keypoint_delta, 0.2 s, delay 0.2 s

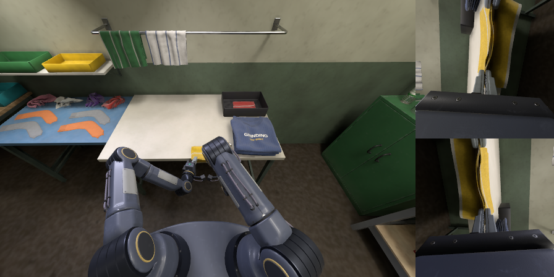R 60 779 507, -24 25 94, -1 -97 26, 3. L -77 778 506, 21 25 95, 1 97 -26, 3. Base. Head 0 49. Camera 1604, 0 75 66, 100 0 0

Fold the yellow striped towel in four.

R499474517500525490500518498 L500474518499526490500519498 B500500500 E501500
